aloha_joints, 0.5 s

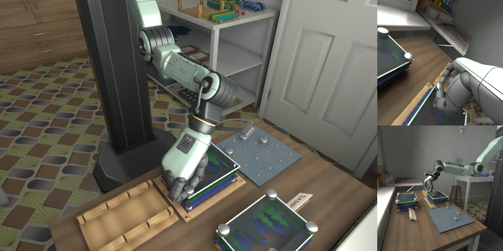R joints 5 35 62 -35 -84 72, 733 -165 790, 0 0 -100, 23 -97 0, 8, tips 21 37 129, 25 75 131, 8 53 84, -13 51 74. Torso joints 614. Base. Camera 1058 -388 1304, -65 45 -61, 56 83 1
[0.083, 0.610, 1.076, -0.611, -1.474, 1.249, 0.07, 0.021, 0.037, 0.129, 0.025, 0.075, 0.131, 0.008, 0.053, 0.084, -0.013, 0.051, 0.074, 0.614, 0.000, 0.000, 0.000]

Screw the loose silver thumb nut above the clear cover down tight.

[0.082, 0.611, 1.074, -0.611, -1.474, 1.250, 0.12, 0.017, 0.034, 0.128, 0.030, 0.078, 0.130, 0.008, 0.053, 0.083, -0.013, 0.051, 0.073, 0.614, 0.000, 0.000, 0.000]
